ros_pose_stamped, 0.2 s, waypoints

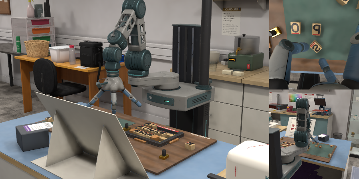R 449 -15 82, 0 0 -100, -66 -75 0, 41, tips 0 -30 158, 124 0 138, 0 31 158, -124 0 138. Base. Camera 1594 1189 585, -71 -66 -24, -68 73 -1
pose: {position: {x: 0.4487, y: -0.0152, z: 0.0820}, orientation: {x: -0.936, y: 0.352, z: -0.001, w: 0.001}}
gripper: {position: 0.0415}
thumb: {thumb_x: 0.0000, thumb_y: -0.0299, thumb_z: 0.1577}
index: {index_x: 0.1237, index_y: 0.0000, index_z: 0.1385}
middle: {middle_x: 0.0000, middle_y: 0.0306, middle_z: 0.1581}
ring: {ring_x: -0.1237, ring_y: 0.0000, ring_z: 0.1384}
base: {forward: 0.0000, left: 0.0000, turn_left: 0.000}

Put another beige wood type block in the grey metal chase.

pose: {position: {x: 0.4486, y: -0.0160, z: 0.0809}, orientation: {x: -0.937, y: 0.349, z: -0.001, w: 0.001}}
gripper: {position: 0.0416}
thumb: {thumb_x: 0.0000, thumb_y: -0.0300, thumb_z: 0.1577}
index: {index_x: 0.1239, index_y: 0.0000, index_z: 0.1381}
middle: {middle_x: 0.0000, middle_y: 0.0307, middle_z: 0.1581}
ring: {ring_x: -0.1234, ring_y: 0.0000, ring_z: 0.1387}
